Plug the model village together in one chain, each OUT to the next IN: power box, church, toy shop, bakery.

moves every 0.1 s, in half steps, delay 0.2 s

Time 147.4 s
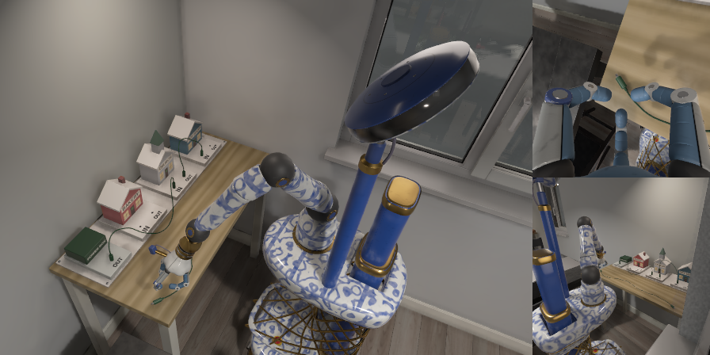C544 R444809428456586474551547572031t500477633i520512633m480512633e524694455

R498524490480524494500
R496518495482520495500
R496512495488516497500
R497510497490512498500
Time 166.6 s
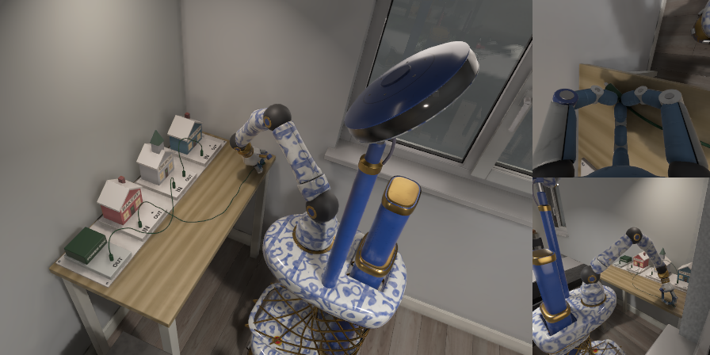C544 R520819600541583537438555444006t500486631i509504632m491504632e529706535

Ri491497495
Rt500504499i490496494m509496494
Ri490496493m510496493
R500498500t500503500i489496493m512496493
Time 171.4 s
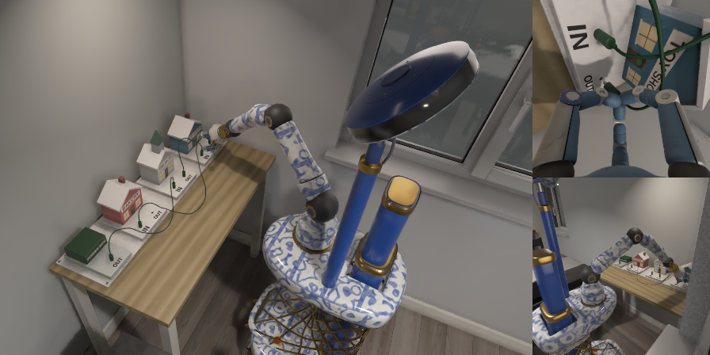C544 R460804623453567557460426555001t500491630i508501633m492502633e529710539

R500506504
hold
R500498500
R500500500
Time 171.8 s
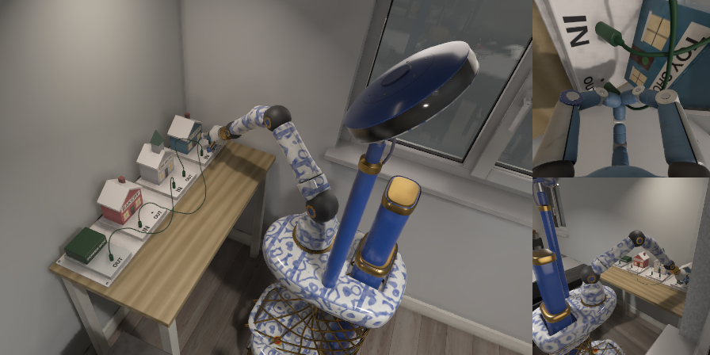C544 R460806624452567557461425554001t500491630i508501633m492502633e529712540

hold
R499504503
R500510509
R500512511
R500510509
R499506507
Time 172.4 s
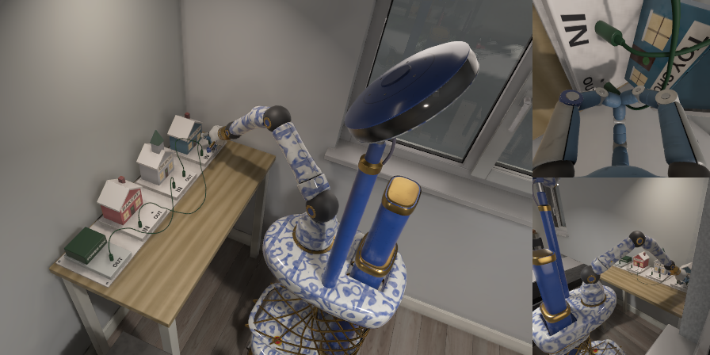C544 R459808626452567557460426554001t500491630i508501633m492502633e529714541

R500508504
R501510502
R501510502
R500508500
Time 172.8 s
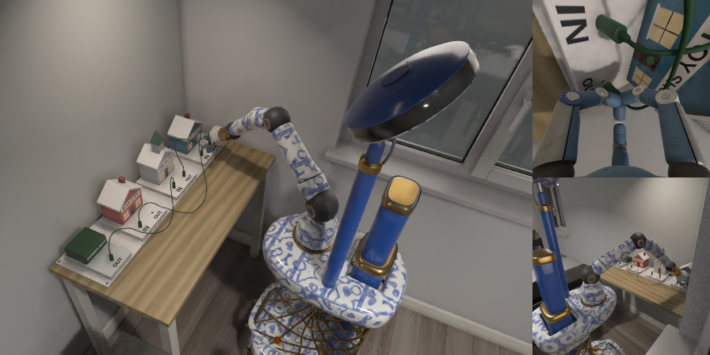C544 R459809627452567557461425554001t500491630i508501633m492502633e528715543

R500506500
hold
hold
R499512498t500508495i482492485m518492485
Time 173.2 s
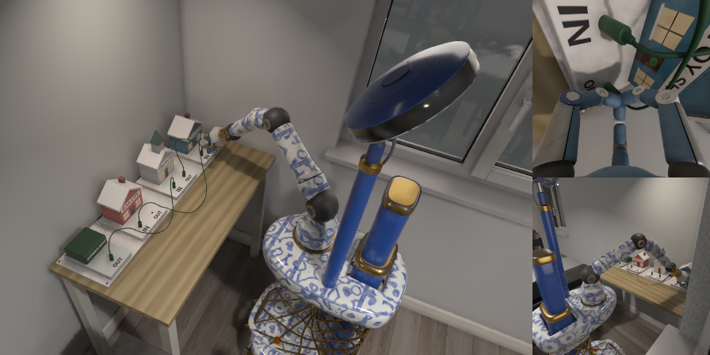C544 R459810627452566558461425554001t500492630i508502633m492502633e528716543

R501518497t500510493i478491481m521491481
R501524497i478490480m522490480
R499528498t500510493
R499528498
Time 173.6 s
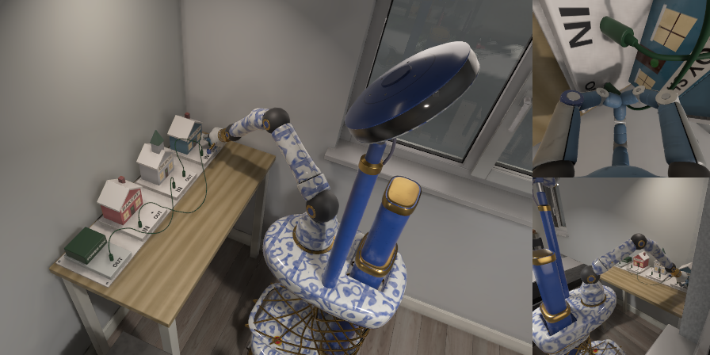C544 R459811627452566558461425553000t500493629i508503633m492503633e528716543

R499526498t500510493
R499526498i477488479
R499524498
R497514499
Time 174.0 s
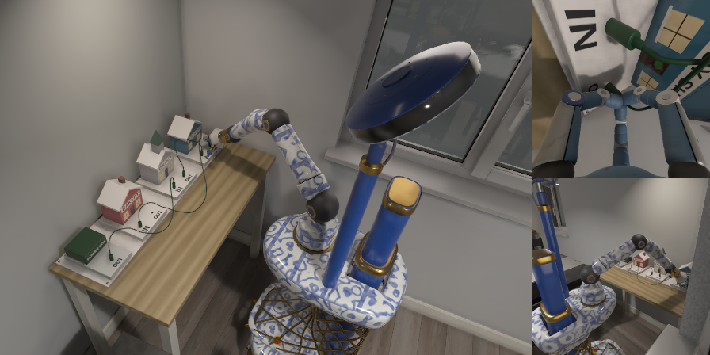C544 R460812627452565558461424553000t500494629i508504633m492504633e528717543

R497506499
hold
R499506498
hold
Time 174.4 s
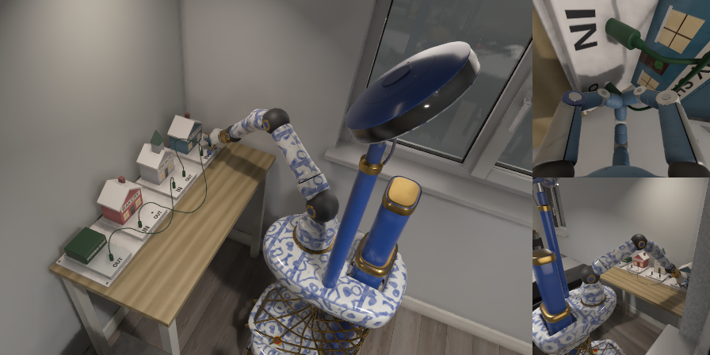C544 R460812627452566558461425554000t500494630i508503634m492504633e528717543

Rm523488479
Ri477488479m522488480
R497502499t500504496i485492486m515492486
R499500498t500492502i499501495m500501495
R500498496t500485503i510508499m490507499
R501496493t500485503i513510499m488509499
R508488488t500488502i514509501m488508501
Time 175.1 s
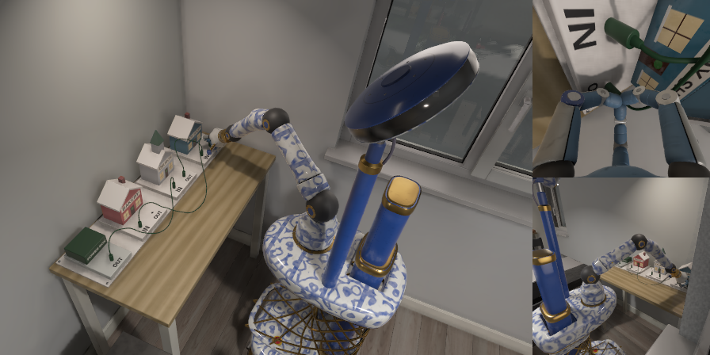C544 R460812627452567557461425554003t500490630i508503632m491503632e528716543

R513480486t500496501i510506501m495504501
R521470478t500499500i507504501m499501501
R526460469t500501500i501500501
R533446460i497498500
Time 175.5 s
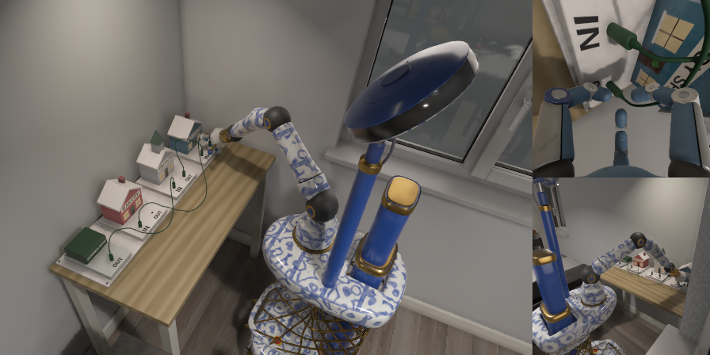C544 R462809624452566558461425554033t500476633i522513632m480512632e530711540

R537432455
R535432459
R526440469
R517454479
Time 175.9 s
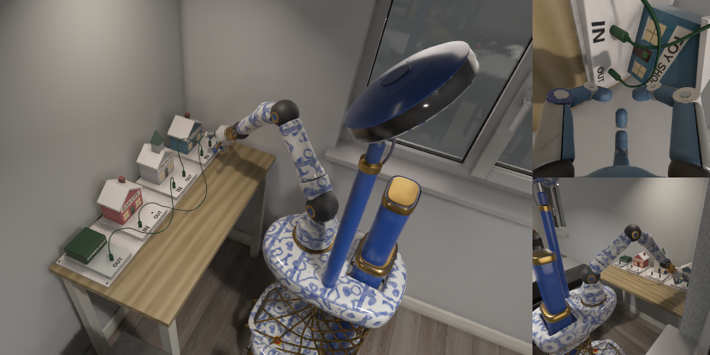C544 R470795614452566558461425553030t500477633i521512632m480512633e537697532

R512466486
R506482493
hold
hold
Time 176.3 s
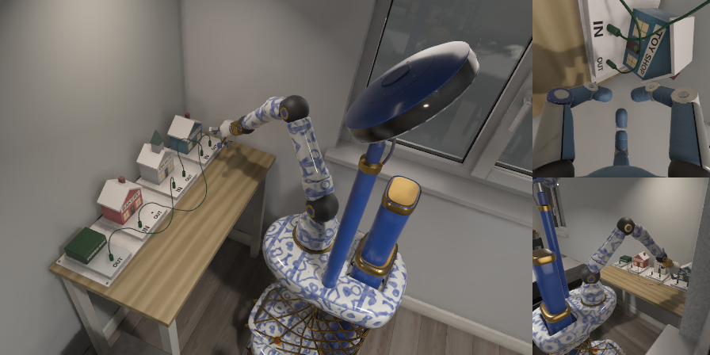C544 R472787611452566558460425553030t500477633i520512632m480512633e541692527

hold
hold
hold
hold
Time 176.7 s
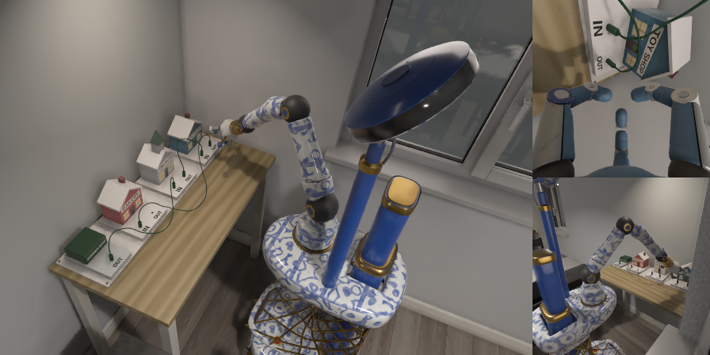C544 R472787611452567557460425554030t500477633i520512632m480512633e541692527

hold
hold
hold
hold
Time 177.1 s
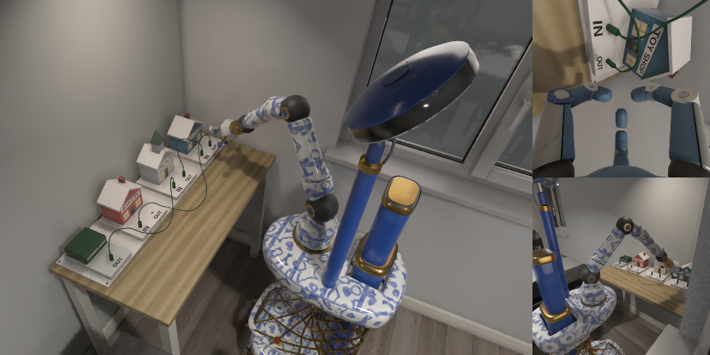C544 R472787611452567557460425554030t500477633i520512632m480512633e541692527

done
